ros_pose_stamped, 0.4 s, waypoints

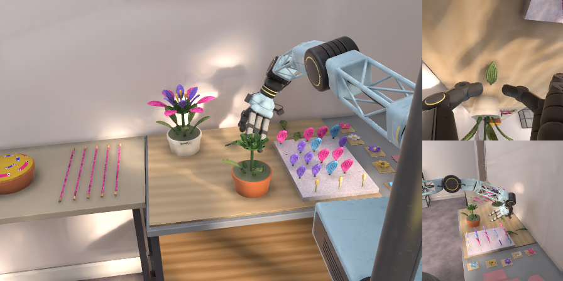R 955 247 56, -9 50 -86, -99 -9 5, 35, tips 0 -30 158, 30 122 159, 0 28 160, -30 125 157. Camera -433 467 864, 86 -6 -51, -9 -100 -3
pose: {position: {x: 0.9550, y: 0.2471, z: 0.0557}, orientation: {x: -0.709, y: 0.656, z: 0.208, w: 0.157}}
gripper: {position: 0.0355}
thumb: {thumb_x: 0.0000, thumb_y: -0.0305, thumb_z: 0.1577}
index: {index_x: 0.0303, index_y: 0.1224, index_z: 0.1591}
middle: {middle_x: 0.0000, middle_y: 0.0283, middle_z: 0.1598}
ring: {ring_x: -0.0303, ring_y: 0.1249, ring_z: 0.1566}

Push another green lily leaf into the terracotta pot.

pose: {position: {x: 0.9545, y: 0.2493, z: 0.0475}, orientation: {x: -0.709, y: 0.655, z: 0.207, w: 0.158}}
gripper: {position: 0.0354}
thumb: {thumb_x: 0.0000, thumb_y: -0.0303, thumb_z: 0.1578}
index: {index_x: 0.0303, index_y: 0.1254, index_z: 0.1562}
middle: {middle_x: 0.0000, middle_y: 0.0284, middle_z: 0.1597}
